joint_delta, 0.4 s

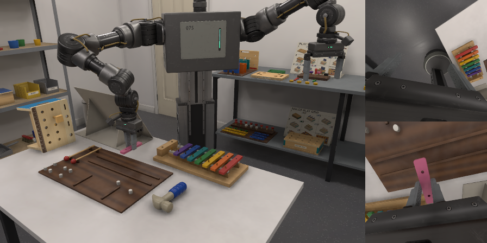R joints 85 55 -120 122 -61 -20 15, 372 -359 109, 0 0 -100, -68 -73 0, 23. L joints 129 38 -130 97 -72 28 143, 536 353 401, 0 0 -100, 0 -100 0, 110. Torso joints 816. Base. Camera 1507 -284 643, -93 12 -36, 14 99 -3

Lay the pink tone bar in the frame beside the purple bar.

R480318503569457448760477 L500500500500500500500500
